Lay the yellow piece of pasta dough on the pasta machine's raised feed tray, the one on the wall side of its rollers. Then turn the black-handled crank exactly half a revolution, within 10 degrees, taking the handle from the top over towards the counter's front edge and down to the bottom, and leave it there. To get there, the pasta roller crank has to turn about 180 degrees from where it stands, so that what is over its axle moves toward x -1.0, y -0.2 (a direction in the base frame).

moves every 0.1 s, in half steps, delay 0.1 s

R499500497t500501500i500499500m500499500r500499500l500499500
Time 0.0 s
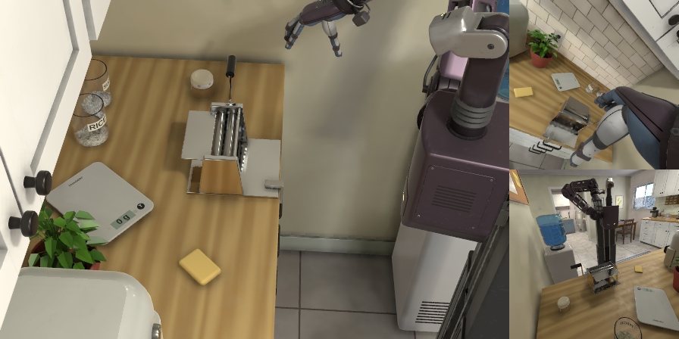C547 R527718536500600500404500527081t513490603i518589604m503590605r489590602l476588586e607674567

R499506502500498500500t500504501i500498501r500498500l500499501
R499514511497494501500t500510503i500495502m500497501
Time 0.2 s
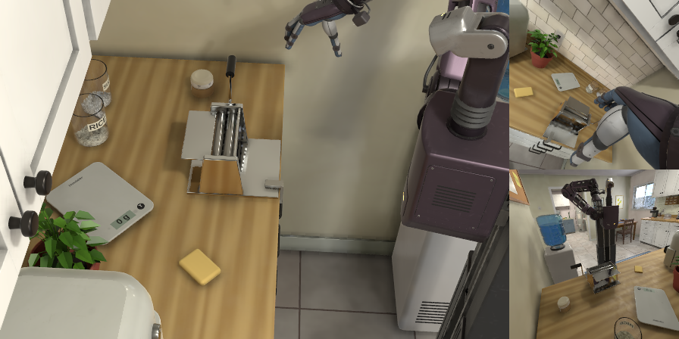C547 R527718536500600500404500527081t513490603i518588605m503589605r489589602l476587586e607674567

R498532526492490503500t500500501i500499500m500499500l500499501
R498550539488484505500i500501500l500499500
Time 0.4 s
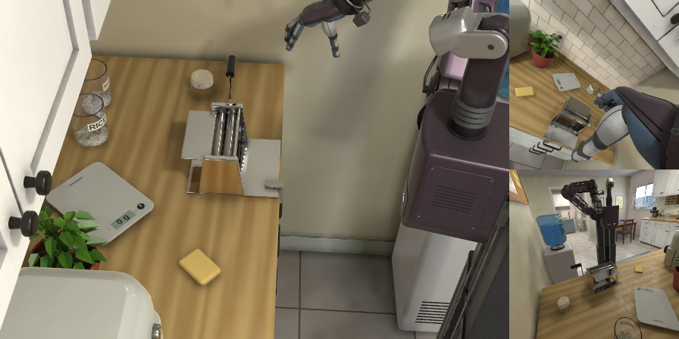C547 R527720538499600499403500525079t513496605i518586605m503588606r490588602l476587586e607676569

R496572547485478508500i500503499
R494588548483474512500
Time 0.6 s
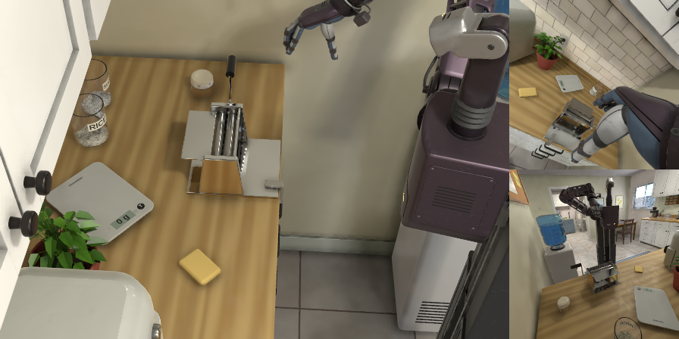C547 R527726542497600494402499519081t513493604i518585606m503588605r490588602l477585587e608684575

R489600539483472516500l500502499
R485606526485470517500
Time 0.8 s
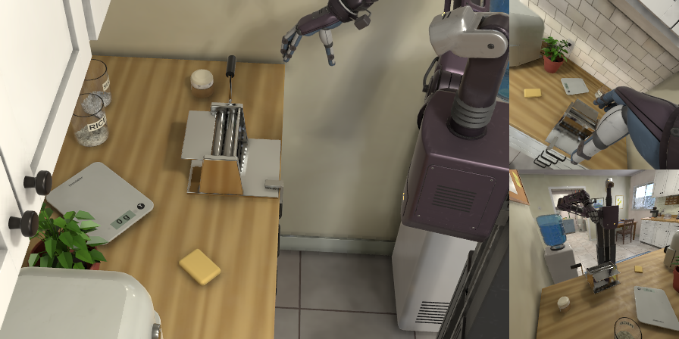C547 R526735547494599486401495510081t513492604i518586605m503588605r490588602l477584588e610699583

R477610506487472516500e487708522
R469608486490474515500e483658498
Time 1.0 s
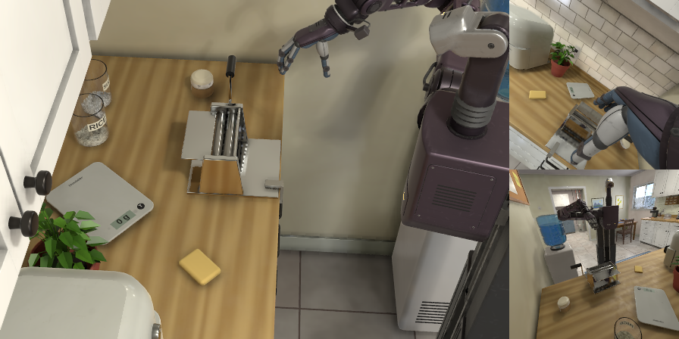C547 R524746550489597480401489499081t513492604i518586605m503588605r489588602l477586587e609721588

R463602470495476513500e484596492
R459594457498476513500e473570491
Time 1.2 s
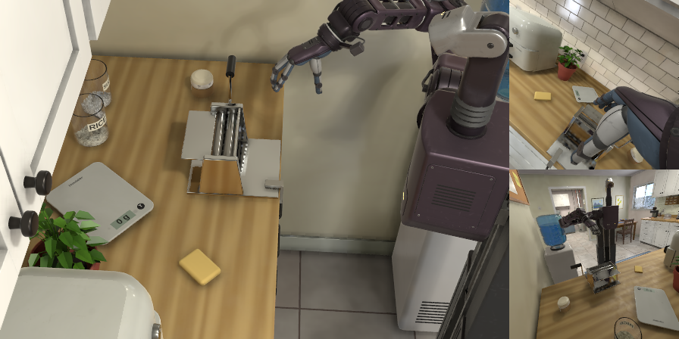C547 R521758548486596476402484491081t513492604i518586605m503588605r489588602l477586587e608737589

R455584446502478510500e452586485
R449578436504480506500
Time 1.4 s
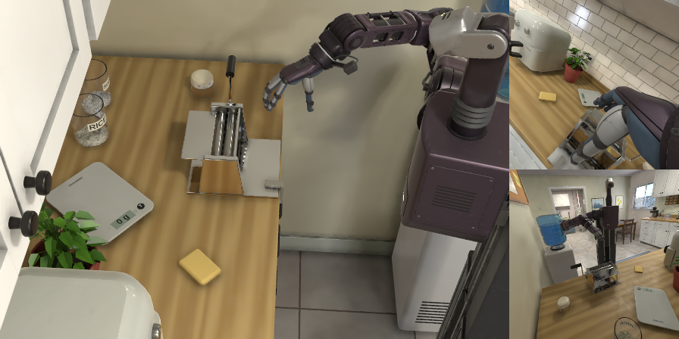C547 R517767544485595474404480482081t513492604i518586605m503588605r489588602l477586587e605745588

R444572429507480504500
R443568426509482500500
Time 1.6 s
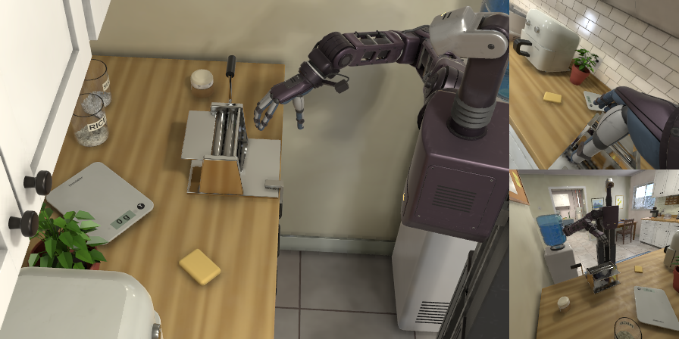C547 R512775537485596475406478475081t513492604i518586605m503588605r489588602l477586587e598756585

R442564424510482498500
R439562425511482496500
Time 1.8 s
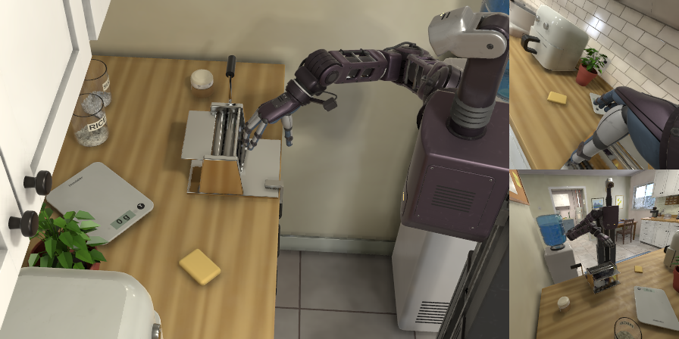C547 R506782530487596477407480468081t513492604i518586605m503588605r489588602l477586587e589765581

R439558426512482495500
R438558424512482495500
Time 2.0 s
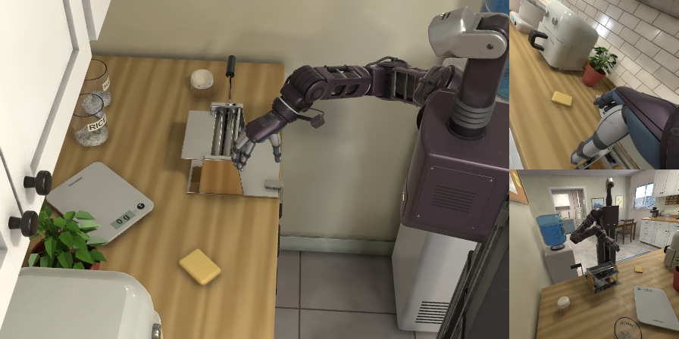C547 R500788522490597480410482461081t513492604i518586605m503588605r489588602l477586587e580772576

R438558424513482496500
R438558424513480496500
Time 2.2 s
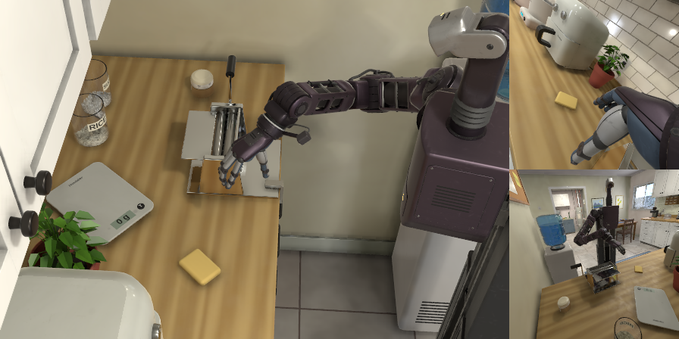C547 R493795515493598483412486455081t513492604i518586605m503588605r489588602l477586587e571776569

R439558425512480495500
R439558425511482496500
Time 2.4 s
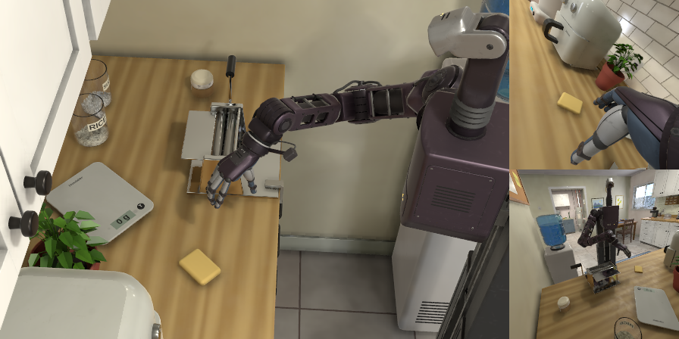C547 R487801507496599488415490448081t513492604i518586605m503588605r489588602l477586587e562779563

R439558425511482496500
R442558424510482498500
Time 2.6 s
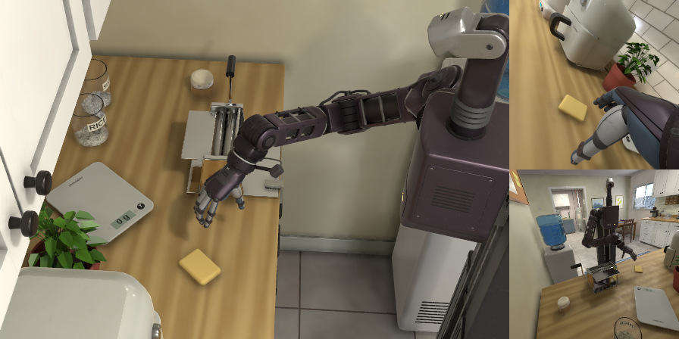C547 R481807500499600491419494442081t513492604i518586605m503588605r489588602l477586587e555780556

R447554431509486500500
R455546442509488500500
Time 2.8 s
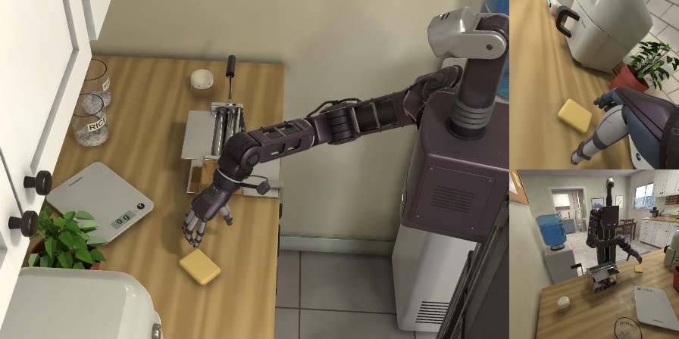C547 R475813492500600495423497436081t513492604i518586605m503588605r489588602l477586587e548780548

R468534457506490501500
R480524470504494502500
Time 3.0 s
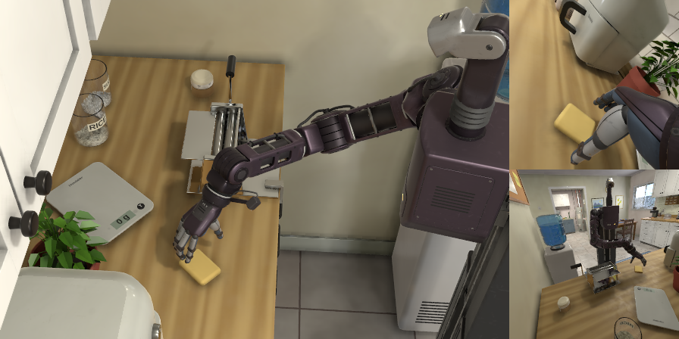C547 R470817487501600498426500433081t513492604i518586605m503588605r489588602l477586587e543780541

R491514482504496502500
hold
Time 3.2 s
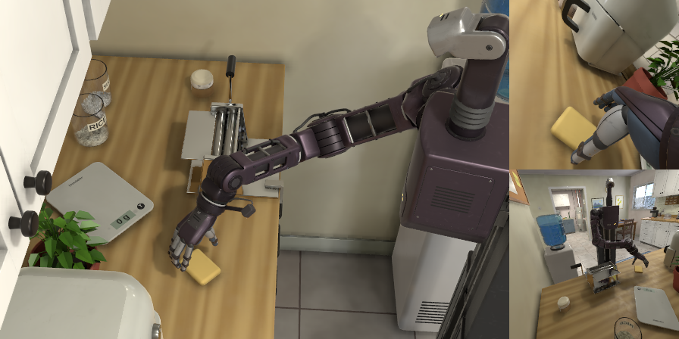C547 R469820484500600500427500432081t513492604i518586605m503588605r489588602l477586587e541780537

hold
hold
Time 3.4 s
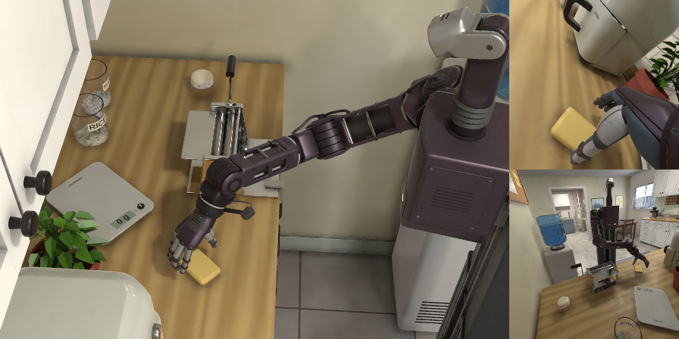C547 R468820484500600500428500431081t513492604i518586605m503588605r489588602l477586587e540779536

R501500498
R501502498t500505501i500497500m500495500r500495500l500496502
R502510501i500497500
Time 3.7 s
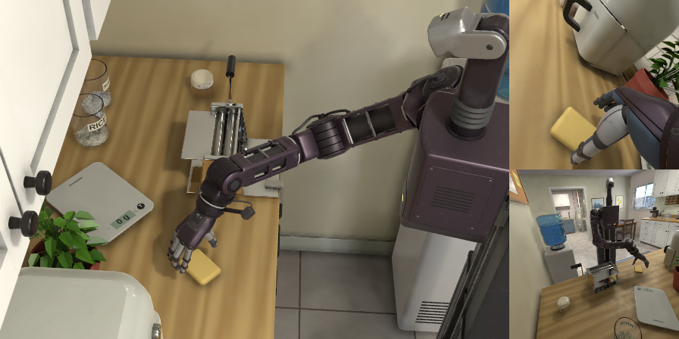C547 R468820484500600500428500431081t513492604i518586605m503588605r490588602l477586587e540779536

R504522502500502500500i500498500m500495500r500496500
R504538502i500501499r500498500
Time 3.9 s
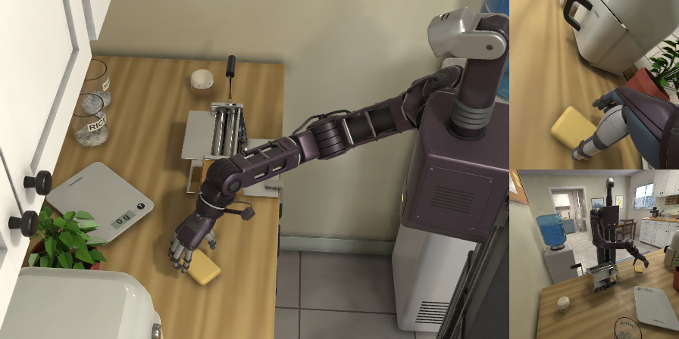C547 R468821484500600500427500431074t513496605i517580607m503584605r490583602l477583588e541780536

R503546499i500503499
R501540498
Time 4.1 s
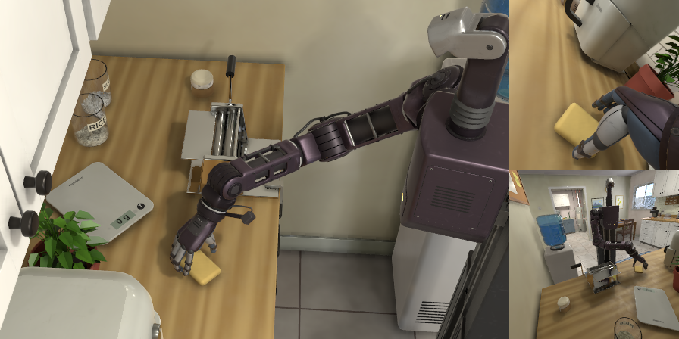C547 R469826485500600500427500432072t513497605i517579607m503582605r490582602l477583589e541781535

R501528498t500502500i500506498m500499500l500503499
R501514498t500504501
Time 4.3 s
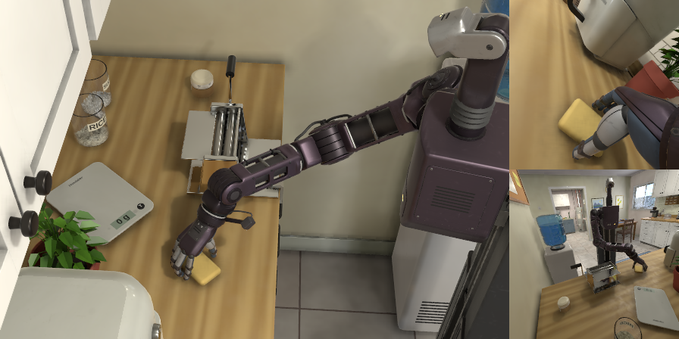C547 R469830485500600500427500432072t513497605i517579607m503582605r490582602l477583589e542782534

Rt500500499i500503498l500499501
Ri500502499
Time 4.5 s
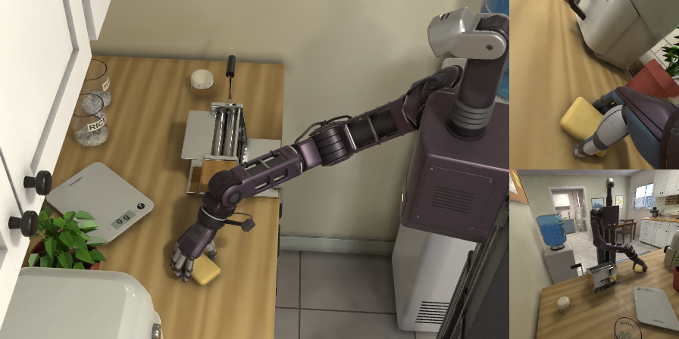C547 R469831485500600500427500432070t513499605i517581607m503581605r490582602l477584588e542782534

Rt500502499i500502499m500495500r500495500l500496502
Rt500505500i501503498
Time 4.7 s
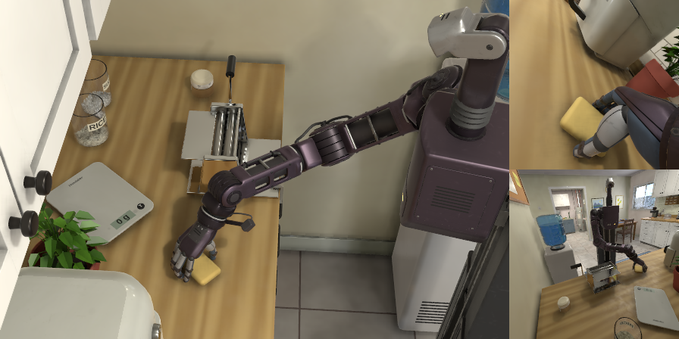C547 R469831485500600500427500432070t513498604i517579607m503581605r490582602l477582589e542782534

Rt500506500i501503498m500495500r500495500l500497501
Rt500506500i500507498m500495500r500495500l500496502
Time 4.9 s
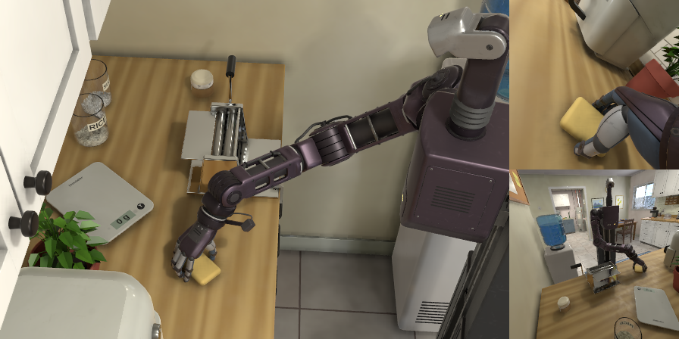C547 R469831485500600500427500432065t513501604i517579607m503577605r490578602l477580590e542782534

Rt500506500i500508498m500495500r500495500
Rt499500500m500495500r500495500l500491501
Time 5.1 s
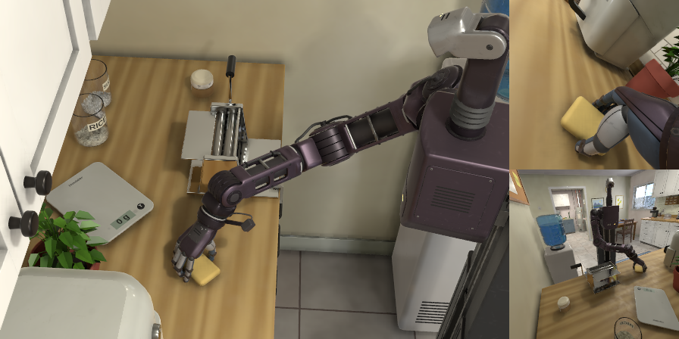C547 R469831485500600500427500432062t513504604i517581607m503575605r490575602l477578591e542782534

Rt500504500i500503499m500499500r500501500l500499500
Rt500506500i500499500r500503500
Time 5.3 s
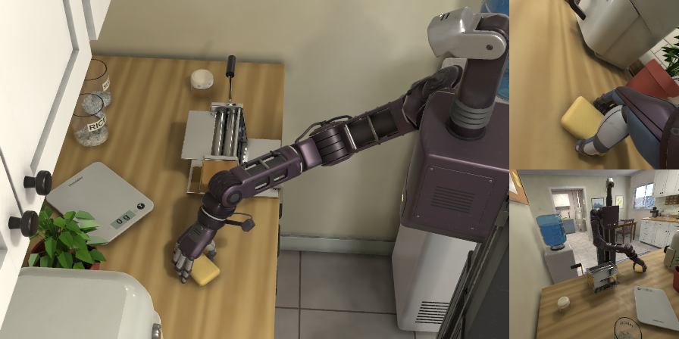C547 R469831485500600500427500432064t513503604i518586605m503573605r490573602l477572592e542782534

Rr500503500
Rt500506500i500498500m500498499r500499500
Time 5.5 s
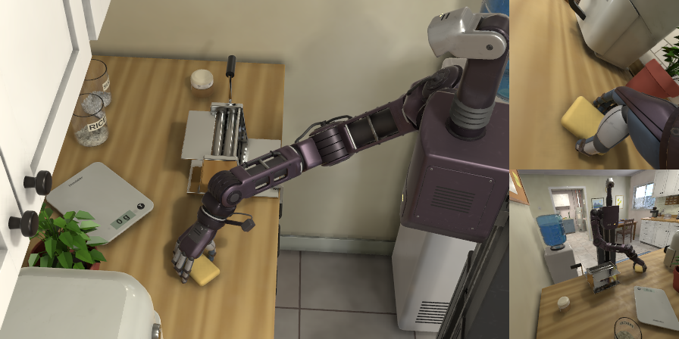C547 R469831485500600500427500432062t513505604i517585605m503575605r490576602l476576591e542782534

Rm500496499r500499500l500500501
Rt499504500
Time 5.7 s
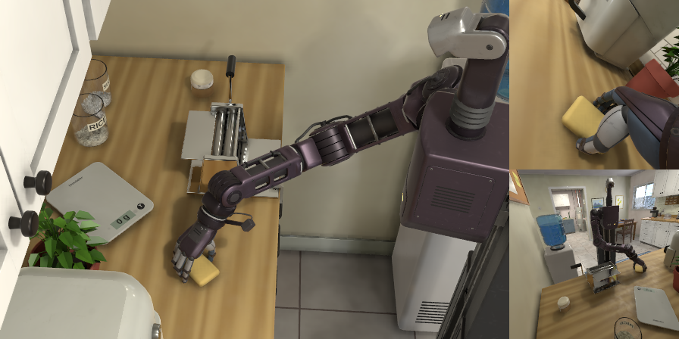C547 R469831485500600500427500432061t513506604i517584606m503575605r490575602l476576591e542782534

Rm500496500l501499501
hold
